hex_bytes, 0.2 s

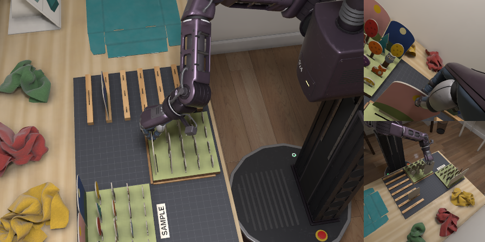R -79 1034 643, -7 100 0, -100 -7 -4, 0, tips 13 34 105, 14 45 106, 5 37 57, -8 34 51, -18 33 47. Base. Camera 1206, 0 83 56, 100 0 0

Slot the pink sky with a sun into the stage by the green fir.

8037C784681E83F7CCFFF800800800800800800800800800800800800800800800800800800
